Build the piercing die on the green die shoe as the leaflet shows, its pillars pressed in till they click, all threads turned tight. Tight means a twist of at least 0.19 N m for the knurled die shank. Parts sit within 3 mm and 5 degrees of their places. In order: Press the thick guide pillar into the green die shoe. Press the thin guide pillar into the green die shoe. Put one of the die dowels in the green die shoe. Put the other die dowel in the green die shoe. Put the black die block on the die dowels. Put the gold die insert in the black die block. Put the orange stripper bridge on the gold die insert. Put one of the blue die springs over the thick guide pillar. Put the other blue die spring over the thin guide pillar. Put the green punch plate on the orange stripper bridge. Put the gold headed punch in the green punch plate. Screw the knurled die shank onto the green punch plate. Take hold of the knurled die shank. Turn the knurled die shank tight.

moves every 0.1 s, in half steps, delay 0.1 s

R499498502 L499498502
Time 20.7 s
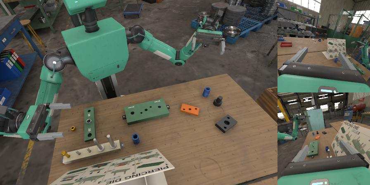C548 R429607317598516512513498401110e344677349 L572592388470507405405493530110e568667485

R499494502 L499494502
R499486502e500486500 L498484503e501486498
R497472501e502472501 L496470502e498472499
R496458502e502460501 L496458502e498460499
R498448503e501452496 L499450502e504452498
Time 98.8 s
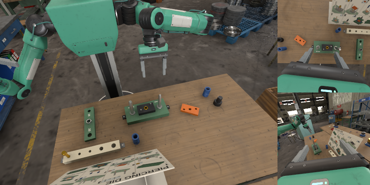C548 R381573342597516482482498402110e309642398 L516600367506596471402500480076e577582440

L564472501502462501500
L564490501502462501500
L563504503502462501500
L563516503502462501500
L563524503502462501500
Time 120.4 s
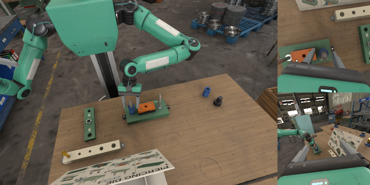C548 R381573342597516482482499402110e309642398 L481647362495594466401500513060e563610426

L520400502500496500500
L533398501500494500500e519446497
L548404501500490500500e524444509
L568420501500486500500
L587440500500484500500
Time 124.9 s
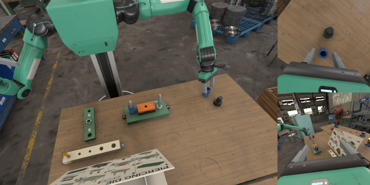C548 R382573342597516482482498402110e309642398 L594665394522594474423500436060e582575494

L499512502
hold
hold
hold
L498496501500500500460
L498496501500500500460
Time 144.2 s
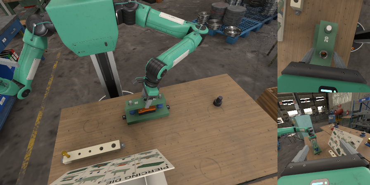C548 R382573342597516482482499402110e309642398 L499649367473596493478501598068e575599441

L471438486500494500500
L449438469499488502500
L424452452499484502500
L410472443499482502500e448504406
L405488440499480502500e439506406
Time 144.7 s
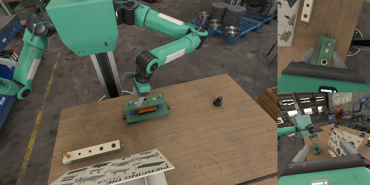C548 R381573342597516482482499402110e309642398 L481636355473596490465500594068e567598425

L405500440499480504500
L405506440497480503500
L406510442497480503500
L407512440497480503500
L407512440497480503500
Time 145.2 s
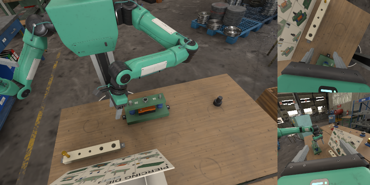C548 R381573342597516482482499402110e309642398 L458638341472595484450500587068e548601404

L407512440497480503500
L407512440497480503500
L407512440498480501500
L409512439496480501500
L409512439495478503500
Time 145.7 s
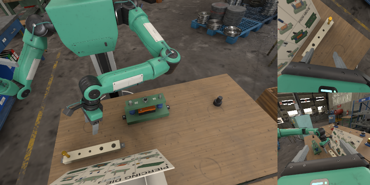C548 R381573342597516482482499402110e309642398 L430642322474594477434500575068e523603388

L411512441495480503500
L412514442497480503500
L420516446497482503500
L428518453496484501500
L446518464496488501500
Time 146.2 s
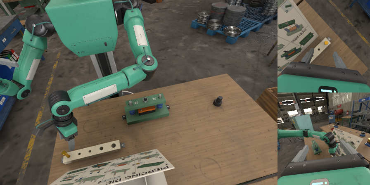C548 R381573342597516482482499402110e309642398 L410646309477593472423500564068e497603381

L471516479498492501500
L490514491
L497508495
hold
L499500502
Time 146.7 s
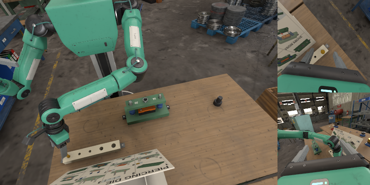C548 R381573342597516482482498402110e309642397 L405649305477593470421500561068e491603380

hold
hold
hold
L501498502500498500500
L501500502500498500476
L503508503
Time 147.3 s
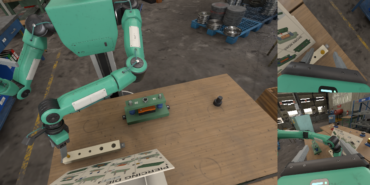C548 R381573342597516482482499402110e309642398 L405650305478593470420500560047e490603380

L505518504
L505528504
L503532503
L503528503498500499500
L501518502
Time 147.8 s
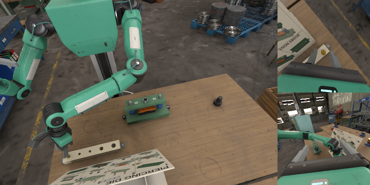C548 R381573342597516482482499402110e309642397 L406657305478593470420501560044e490607381

L501508502
hold
hold
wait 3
L505498504
hold
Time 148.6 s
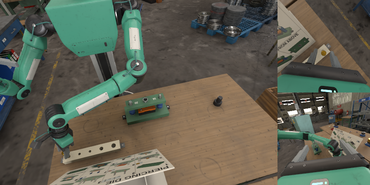C548 R381573342597516482482499402110e309642397 L406658305478593469420501561044e491607381

hold
hold
L501498502500500500460
L501496502500500500460
L501496502500500500460
L501496502500500500479
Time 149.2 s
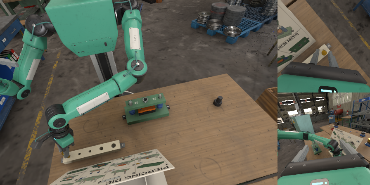C548 R381573342597516482482499402110e309642398 L406658305478593470420501560017e491607381

L501496502
L501482502
L503466503
L507450506
L515442513499498502500
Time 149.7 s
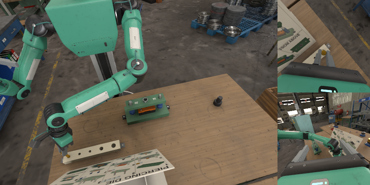C548 R381573342597516482482499402110e309642397 L406654306478593470420501560017e492605381

L542446528500494500500
L570458547500492500500
L586468557500492500500
L591472561502492501500
L591474561502490501500
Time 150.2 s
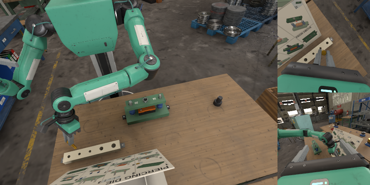C548 R381573342597516482482498402110e309642397 L423642317480592468417501555017e513603384

L589476560502490501500
L590476563502492501500
L590476563502492501500
L591476561501490498500
L591476561501490498500
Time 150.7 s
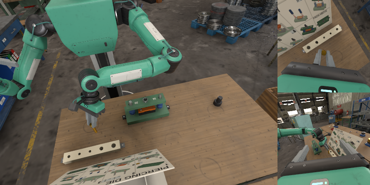C548 R381573342597516482482499402110e309642398 L447636332482592466412500548017e537602395

L591476561502490501500
L591478561502490501500
L591476561500490500500
L591474561500492500500
L591476561502492501500
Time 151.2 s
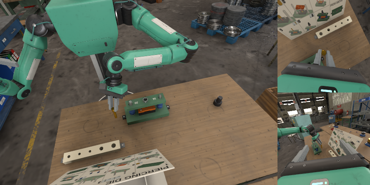C548 R381573342597516482482499402110e309642398 L470630348485592465408500540017e558599413

L589476560502490501500
L589478560500490500500
L586480557501492498500
L577486553502492499500
L564492545502492501500
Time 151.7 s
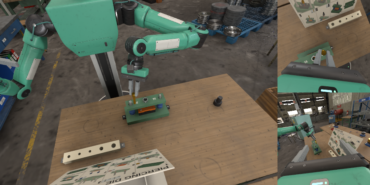C548 R381572342597516482482498402110e309642398 L491625362488593464406500533017e573594435

L545502531
L528508520500498500500
L512506510
hold
hold
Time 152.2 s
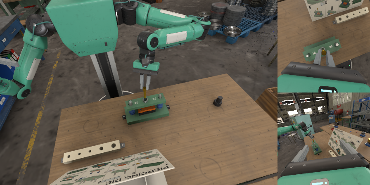C548 R382573342597516482482499402110e309642398 L500626367488593465405500530017e577593444

hold
L499498502
hold
L499500502
L498500501
L498500501
hold
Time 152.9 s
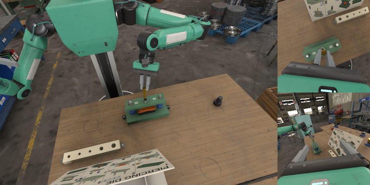C548 R381573342597516482482498402110e309642398 L500626367489593465405500530017e577593444

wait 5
L499508502
L501518502501498498500
L501522502
L499524502
L499532502
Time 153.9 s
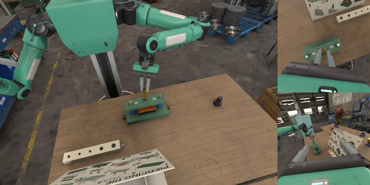C548 R381573342597516482482499402110e309642398 L500631367490593465404500529017e577595444

L499540502
L499546502
L499546502
L501536502
L501524502
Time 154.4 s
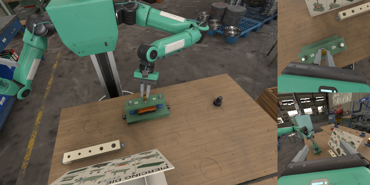C548 R382573342597516482482499402110e309642398 L500642367490593465404500529016e576599446

L499510502
L499502502
hold
hold
L499498502500500500540
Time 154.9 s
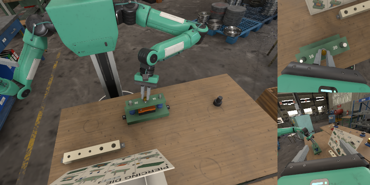C548 R381573342597516482482498402110e309642398 L500644367490593465404500529016e576600447

L499498502500500500540
L499498502498500499539
hold
hold
hold
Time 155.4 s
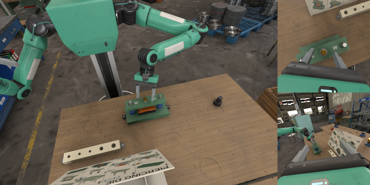C548 R381573342597516482482498402110e309642398 L500644367490593464404501529068e576600447

L499492502
L501476502
L513462504502498501500
L538454506504494499500
L568460509507488498500
L591478509509484498500e518466547
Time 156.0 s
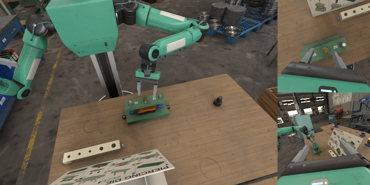C548 R381573342597516482482499402110e309642398 L507636368492594466403501525068e579595451

L605496511511482499500e519468557
L607508512511482497500e516474554
L607516512511480497500
L605518511511480499500
L605520511511482499500
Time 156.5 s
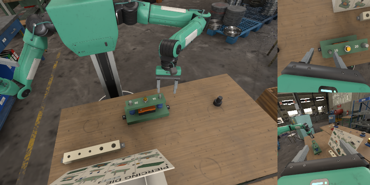C548 R382573342597516482482498402110e309642398 L533637370498597474400500510068e583588465

L604520513511482499500
L604518513511480499500
L605518511511480499500
L603520510510482501500
L603520510510482501500
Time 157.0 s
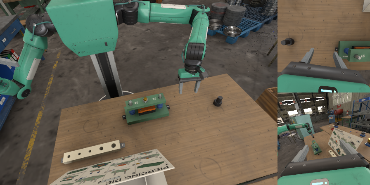C548 R382572342597516482482498402110e309642398 L564644373501599485400500491068e583586472

L603518512510482501500
L603518512510480501500
L601518512510482501500
L595520510510482501500
L589520509508484500500e498504477
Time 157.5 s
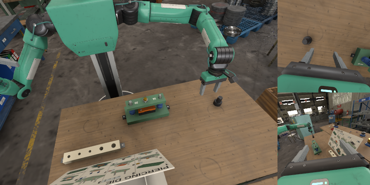C548 R382572342597516482482498402110e309642398 L589649375501600494403499476068e583587471

L577522507506486500500
L557520506504490501500
L531518507504494501500
L515512504
L504506501501498498500
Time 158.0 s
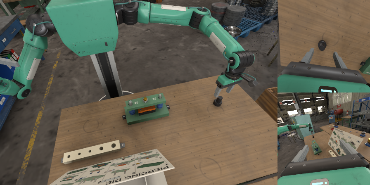C548 R382573342597516482482498402110e309642398 L605655377499600500406499466068e583588467

L502502501
hold
hold
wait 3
L498496501
L495496503
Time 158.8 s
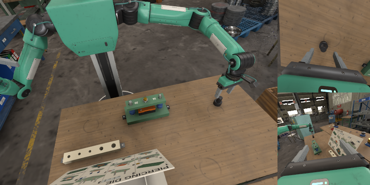C548 R382572342597516482482498402110e309642398 L605655377500600500406500466068e583588467

hold
hold
hold
L499512502
L499530504
L498544506
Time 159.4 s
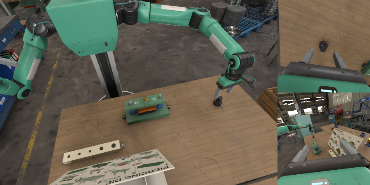C548 R382572342597516482482498402110e309642398 L605657377500600500406500465068e583589467

L499552504
L499552504
L497550503
L498542501
L498532501
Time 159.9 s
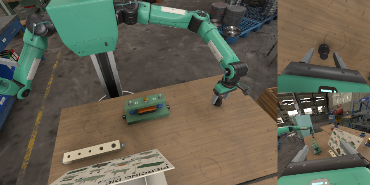C548 R382572342597516482482498402110e309642398 L605672377500600500406500466068e582594465

L499516502
hold
hold
hold
L498496501500500500460
L498496501500500500460
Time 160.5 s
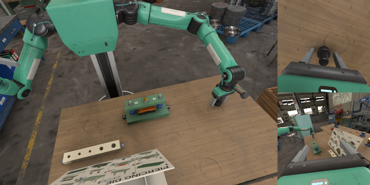C548 R382572342597516482482498402110e309642398 L605675378500600500406500466068e581594465

L498498499500500500460
L499498502500500500460
L499498502500500500490
L499498502500500500490
L498490501500500500490
L498476501
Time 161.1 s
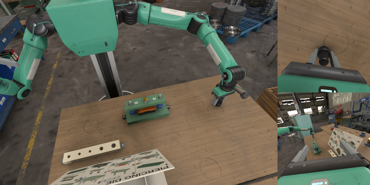C548 R382573342597516482482498402110e309642398 L605674378500600500406500466041e581594465

L490454499500502500500
L477432500
L457420498501504498500
L435420496500506500500
L417430493500506500500
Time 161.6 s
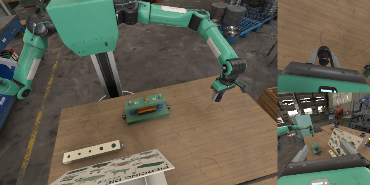C548 R382572342597516482482498402110e309642398 L597659377501600500405501468041e583589468

L407442492500508500500
L403452491500508500500
L398460492500508500500
L396466492501508502500
L394468491501510502500e497502468
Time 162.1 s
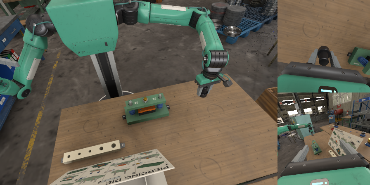C548 R382572342597516482482498402110e309642398 L569646374500600500403500476041e583588467

L394468491500510500500
L396470491500508500500
L394470493500508500500
L396470493500508500500
L396470491500508500500
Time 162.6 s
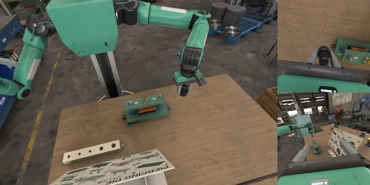C548 R382572342597516482482498402110e309642398 L541639371501600500401501484041e581590457

L396470491501510502500
L396472491499510502500
L398472492500508500500e476506429
L402478493500508500500
L407484492500508500500
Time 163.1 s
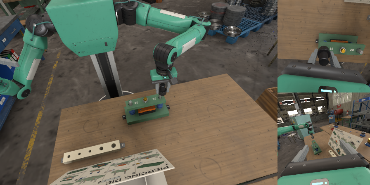C548 R382573342597516482482498402110e309642398 L517633369501600500400501491041e575593440

L414496494500508500500
L424510495500506500500
L445520497499504502500
L471526500
L491520504
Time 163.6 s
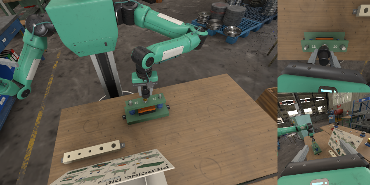C548 R381573342597516482482499402110e309642398 L500638367500600500400500496041e569598428

hold
hold
L499496502
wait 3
L501498502
hold
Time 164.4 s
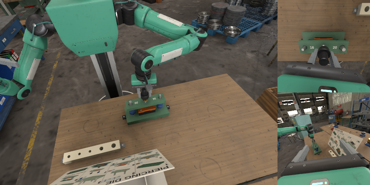C548 R381573342597516482482499402110e309642398 L500639367500600500400500496041e569598428

hold
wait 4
L501506502
L501516502498500499500
L501520502
L501518502
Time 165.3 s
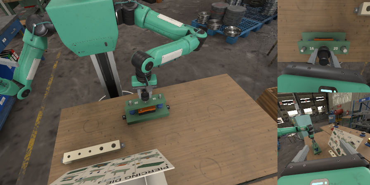C548 R381573342597516482482499402110e309642398 L500642367500600500400500496041e569600429

L501516502
L499514502
hold
L501500502
hold
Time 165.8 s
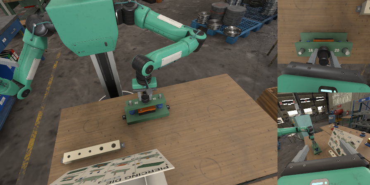C548 R381573342597516482482498402110e309642398 L500645367500600499400500496041e569601430

hold
L501498502500532500500
L501498502500564500500
L501498502500588500500
L499498502500600500500
L499498502500608500500e502484494
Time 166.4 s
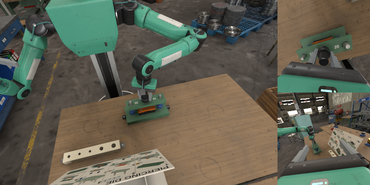C548 R381573342597516482482499402110e309642398 L500645367500600499410501543041e569599430

L499498502500610500500
L499498502500608500500
L499498502500608500500
L499498502500608500500
L499498502500608500500
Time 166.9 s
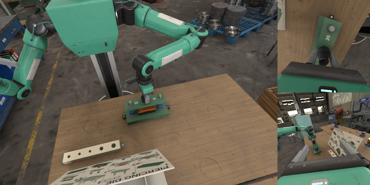C548 R381573342597516482482499402110e309642397 L500645367500600499487501599041e570596429

L499498504500608500500e501486496
L499498504500608500500
L499498504500608500500
L499498504501608498500
L499498504501608498500
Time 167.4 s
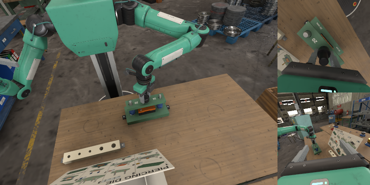C548 R381573342597516482482499402110e309642398 L500645367500600499582500558041e570593429

L501498504502610501500
L501498504502608499500e501488496
L501498504501606498500
L501498504501596498500
L501498504501578498500
